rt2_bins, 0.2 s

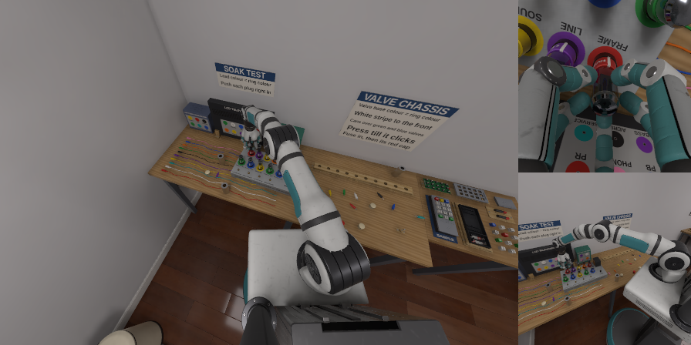R 753 223 126, 0 0 -100, 83 55 0, 33, tips 0 -25 146, 23 -7 146, 15 20 146, -15 19 146, -23 -7 146. Base. Camera 14 187 951, 55 -1 -84, -2 -100 0

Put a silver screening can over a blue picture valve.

0 128 128 142 128 128 128 200 128 128 128 128 128 128 128 128 128 128 128 128 128 128 128 128 128 128
